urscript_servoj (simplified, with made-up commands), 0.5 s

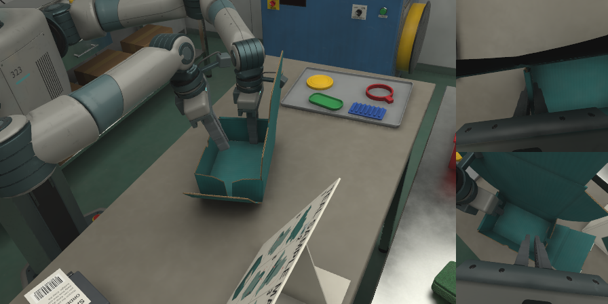R joints 104 31 -93 101 -87 78 -129, 654 -83 994, 23 17 -96, 34 -94 -8, 12. L joints 95 22 -100 82 95 -82 60, 684 103 865, 0 0 -100, 3 -100 0, 9. Torso joints 623. Base. Camera 910 -791 1580, -25 73 -64, 96 25 -10
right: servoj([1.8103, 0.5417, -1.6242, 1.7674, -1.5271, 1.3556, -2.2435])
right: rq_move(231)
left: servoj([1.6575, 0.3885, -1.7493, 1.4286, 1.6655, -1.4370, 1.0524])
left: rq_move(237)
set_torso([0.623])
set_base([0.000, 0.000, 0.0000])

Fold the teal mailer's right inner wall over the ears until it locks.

right: servoj([1.8566, 0.6035, -1.6977, 1.4127, -1.3509, 1.6431, -2.3817])
right: rq_move(163)
left: servoj([1.6595, 0.3870, -1.7545, 1.4288, 1.6682, -1.4336, 1.0524])
left: rq_move(241)
set_base([0.000, 0.000, -0.0001])
